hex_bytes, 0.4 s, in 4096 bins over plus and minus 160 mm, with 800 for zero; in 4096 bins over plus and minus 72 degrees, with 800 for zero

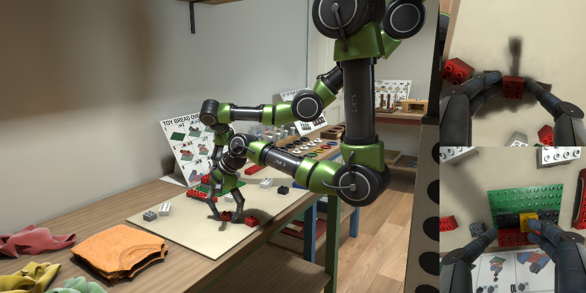R 4 425 1293, 0 100 0, -67 0 -74, 45, tips 0 -31 146, 12 31 147, -12 31 147. L -1 486 987, 2 100 -1, -95 2 30, 42, tips 0 31 145, 12 -29 146, -12 -29 147. Base. Camera 1317, -1 26 97, 100 4 0

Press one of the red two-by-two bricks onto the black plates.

800800800800800800A42800800800800800800800800800800800800800800800C958007AC8008008417FF80085F800800800800
